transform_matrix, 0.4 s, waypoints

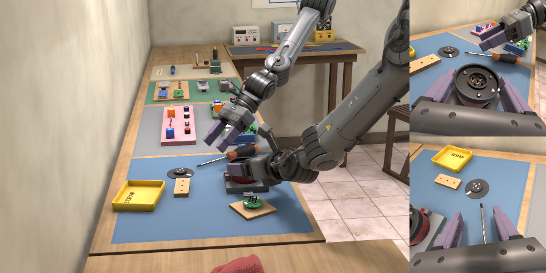R 408 -121 63, 67 36 -65, 47 -88 0, 56. L 343 31 58, 42 -85 -31, -90 -45 0, 81. Base. Camera 506 1176 544, -5 -94 -33, -100 7 -4
right matrix: 0.575 0.470 0.670 0.408 0.304 -0.883 0.358 -0.121 0.759 -0.002 -0.651 0.063; gripper: 0.056
left matrix: 0.143 -0.895 0.422 0.343 -0.279 -0.445 -0.851 0.031 0.950 0.004 -0.313 0.058; gripper: 0.081
base: 0.000 0.000 0.000

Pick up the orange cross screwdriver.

right matrix: 0.579 0.458 0.675 0.320 0.293 -0.889 0.352 -0.167 0.761 -0.006 -0.649 0.076
left matrix: 0.142 -0.895 0.423 0.343 -0.278 -0.446 -0.851 0.031 0.950 0.004 -0.312 0.057; gripper: 0.072
